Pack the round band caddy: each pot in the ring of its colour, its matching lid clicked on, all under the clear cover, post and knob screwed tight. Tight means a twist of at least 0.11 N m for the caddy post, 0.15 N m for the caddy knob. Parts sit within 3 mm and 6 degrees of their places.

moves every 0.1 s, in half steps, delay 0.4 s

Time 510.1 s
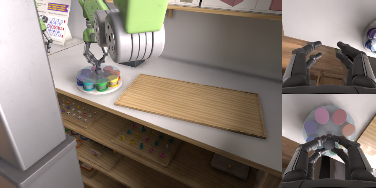C531 R451592465500600500600500502010t519487645i518514645m482513645r482488645e479537394 L382585482500600500595500470040t518528647i518472647m482472646r482528647e407544412

Ri501487494m501488495r501513494
R500502497i501487495m501489495r501513494
R500504497i501487495m501489495r501513494
R500506497i502487495m502489495r502513494
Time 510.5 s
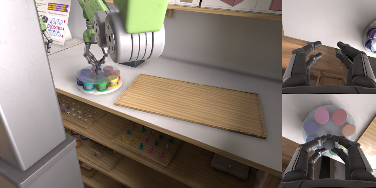C531 R451592465500600500600500502010t519487645i518513645m482513645r482488646e479538394 L382585482500600500595500470040t518528647i518472647m482472646r482528647e407544412

R500506497502504499500i502487495m502489496r502513495
R502504499502528499500i502487495m502488496r502513495
R502504499500558500500i502487495m502488496r502513495
R502504499500584500500i502487495m502488496r502513495
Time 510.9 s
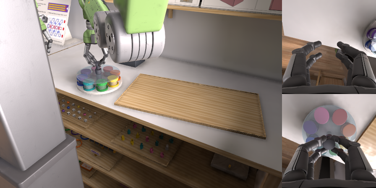C531 R451593465500600500600500502010t519488645i518514645m482513645r482488645e479538394 L382585482500600500595500470040t518528647i518472647m482472646r482528647e407544412

R503504498500600500500i502487495m502488496r502513495
R503504498500608500500i502487495m502488495r502512495
R503504498500610500500i502487495m502488495r502513495
R502504496500610500500i502487495m502488496r502513495
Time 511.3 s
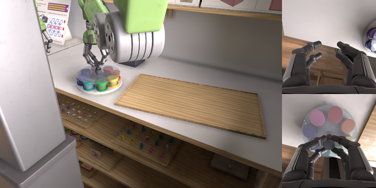C531 R450593465500600500593500464010t519488645i518514645m482513645r482488645e479540394 L382585482500600500595500470040t518528647i518472647m482472646r482528647e407544412

R502504496500608500500i502487495m502488496r502513495
R502504496500608500500i502487495m502488496r502513495
R500504497499610498500i502487495m502488495r502513495
R500504497499610498500i502487495m502488495r502513495
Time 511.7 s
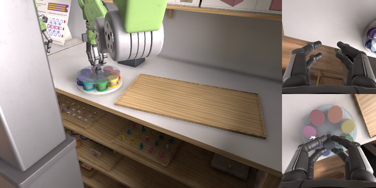C531 R451593465500600500538501407010t519488645i518514645m482513645r482488645e479543394 L382585482500600500595500470040t518528647i518472647m482472646r482528647e407544412

R502504496500608500500i502487495m502488495r502513495
R502504496500608500500i502487495m502488496r502512495
R502504496500610500500i502487495m502489496r502513495
R502504496500610500500i502487495m502488496r502513495
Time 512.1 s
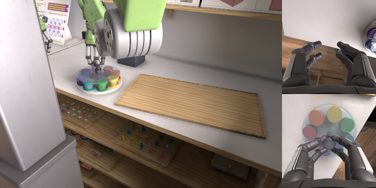C531 R451593465500600500458500409010t519488645i518514645m482513645r482488645e478545395 L382585482500600500595500470040t518528647i518472647m482472646r482528647e407544412

R502504496498608501500i502487495m502488495r502513495
R500504497498608501500i502487495m502488495r502513495
R500504497500608500500i502487495m502488495r502513495
R500502497500610500500i502487495m502489496r502513495
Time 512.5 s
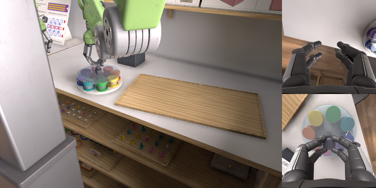C531 R451593465500600500405500469010t519487645i518513645m482513645r482488646e478547395 L382585482500600500595500470040t518528647i518472647m482472646r482528647e407544412

R500502497500610500500i502487495m502489496r502513495
R500502497500610500500i502487495m502489496r502513495
R500502497500608500500i502487495m502489496r502513495
R500502497498608501500i502487495m502489495r502513494
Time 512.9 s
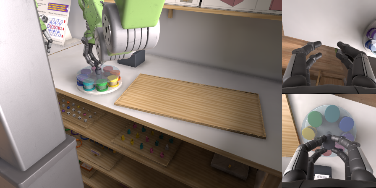C531 R451593465500600500413500548010t519487645i518513645m482513645r482488646e478549396 L383585482500600500595500470040t518528647i518472647m482472646r482528647e407544412

R500502497498606501500i502487495m502489495r502513494
R500502497500592500500i502487495m502489496r502513495
R500502497502574499500i502487495m502489496r502513495
R500502497500542500500i502488495m502489496r502513495
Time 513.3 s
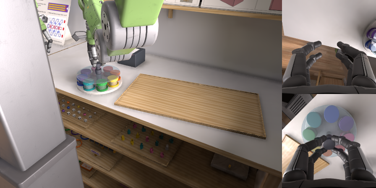C531 R451593465500600500476500597010t519487645i518513645m482513645r482488646e478550396 L382585482500600500595500470040t518528647i518472647m482472646r482528647e407544412

R500502497500514500500i502488495m502489496r502513495
Ri502487495m502489496r502513495
Ri502487495m502489496r502513495
Rt499507497i502491496m502491496r502510496
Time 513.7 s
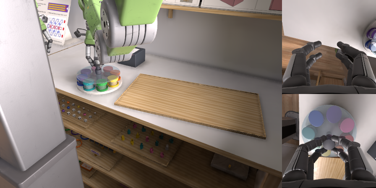C531 R451593465500600500529500596010t519487645i518513645m482513645r482487646e478550396 L382585482500600500595500470040t518528647i518472647m482472646r482528647e407544412

Rt500502499i501497499m501497499r501503499
R500500497t500499500i500501500m500501500r500499500
R500500497501498502500t500499500i500501500m500501500r500499500
R500500497501496502500t500498500i500502500m500502500r500498500
R500500497500494500500t500498500i500503500m500503500r500498500
R500500497500488500500t499494500i500506500m500507500r500493500
R500498497500466500500t499491501i500509501m500509501r500491501
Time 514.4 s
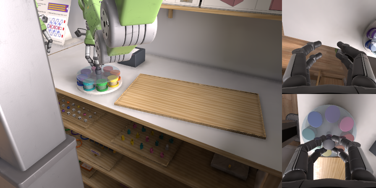C531 R451593465500600500529500596013t519486645i518514645m482514645r482486646e478551396 L382585482500600500595500470040t518528647i518472647m482472646r482528647e407544412

R500498497500440500500t499492501i500507501m500509501r500490501
R502498496500418500500t500497501i500503501m500504501r500496501
R502498496500400500500
R500500497500394500500r500501500
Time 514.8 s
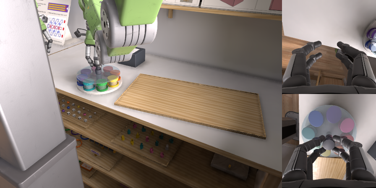C531 R451593465500600500516500599025t519480646i518520646m482520645r482480646e478551396 L382585482500600500595500470040t518528647i518472647m482472646r482528647e407544412

R500498497500392500500
R500498497500392500500
R500500497500392500500
R500498497500394500500
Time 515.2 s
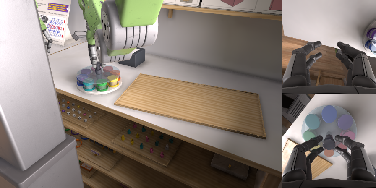C531 R451593465500600500447500585031t519477647i518523647m482524646r482476647e478550396 L382585482500600500595500470040t518528647i518472647m482472646r482528647e407544412

R502498496500394500500
R502498496500392500500
R502498499500392500500
R500498497500392500500
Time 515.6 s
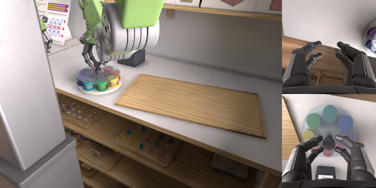C531 R451593465500600500402500519031t519477647i518523647m482524646r482476647e478548395 L382585482500600500595500470040t518528647i518472647m482472646r482528647e407544412

R500498497500392500500
R500498497501392502500
R500500497501394502500
R500498497502394499500
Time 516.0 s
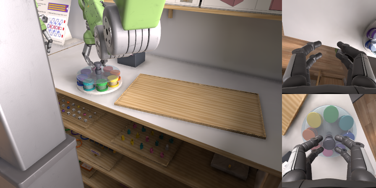C531 R451593465500600500419500441031t519477647i518523647m482524646r482476647e478546395 L382585482500600500595500470040t518528647i518472647m482472646r482528647e407544412

R500498497500392500500e499480498 Le500502503
R500498497500392500500
R502498499500392500500
R502500496500392500500
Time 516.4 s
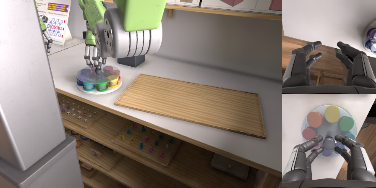C531 R451593465500600500488500401031t519477647i518523647m482524646r482476647e478544395 L382585482500600500595500470040t518528647i518472647m482472646r482528647e407544412

R502498496501394502500
R502498496501394502500
R500498497502392499500
R500498497500392500500
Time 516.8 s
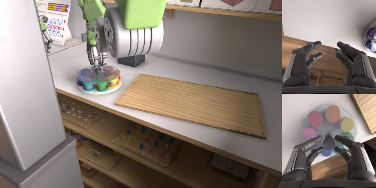C531 R451593465500600500565500424031t519477647i518523647m482524646r482476647e479541394 L382585482500600500596500470040t518528647i518472647m482472646r482528647e407544412

R500498497500392500500
R500498497501394502500
R500498497500396500500
R502498499500410500500
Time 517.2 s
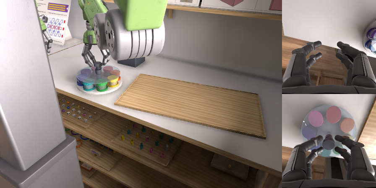C531 R451593465500600500600500496031t519477647i518523647m482524646r482476647e479538394 L382585482500600500595500470040t518528647i518472647m482472646r482528647e407544412

R500498497500428500500
R500498497500460500500
hold
R500498497501498502500
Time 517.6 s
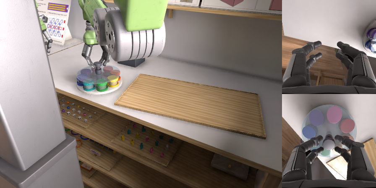C531 R451593465500600500574500567031t519477647i518523647m482524646r482476647e479535394 L382585482500600500595500470040t518528647i518472647m482472646r482528647e407544412

hold
hold
Rt500503500i500497500m500498500r500503500
Rt500509500i500492500m500492500r500509500
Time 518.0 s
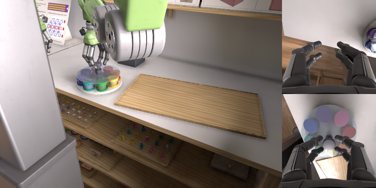C531 R451593465500600500561500579031t519477647i518523647m482524646r482476647e479534393 L382585482500600500595500470040t518528647i518472647m482472646r482528647e407544412

Rt500506500i500495500m500494500r500506500
Rt500504498i500493498m500493498r500507498
Rt500502500i500498500m500499500r500502500
Rt500504500i500496500m500496500r500504500
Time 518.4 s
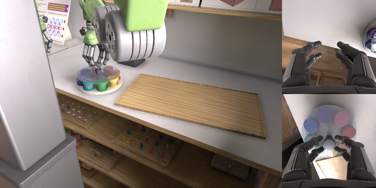C531 R451593465500600500561500579024t519480647i518520647m482521646r482479647e479535393 L382585482500600500595500470040t518528647i518472647m482472646r482528647e407544412

Rt500499500i500501500m500501500r500500501
Rt500503498i500494497m500494497r500506497
Rt500507496i500487494m500488495r500513494
Rt500510496i500484494m500485494r500515493
R502498499i500486495m500487496r500513495
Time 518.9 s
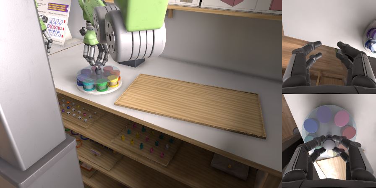C531 R451593465500600500561500579016t519485647i518516647m482517646r482484647e479535393 L382585482500600500595500470040t518528647i518472647m482472646r482528647e407544412

R500500497t500506498i500489496m500491497r500511496
R500502497500506500500i500490496
R500504497500530500500t499504498i500493497m500494498r500508497
R500502497500556500500t499506498i500491497m500493497r500510496
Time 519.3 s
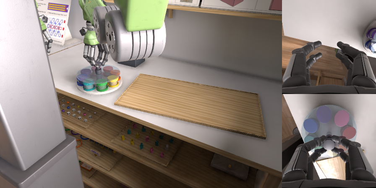C531 R451593465500600500561500579011t519486645i518513645m482513645r482486645e479535393 L382585482500600500595500470040t518528647i518472647m482472646r482528647e407544412

R500502497500580500500t499507498i500489496m500491497r500512496
R500502497500596500500t500508497i500488495m500489496r500513495
R500502497500602500500
R500502497500604500500
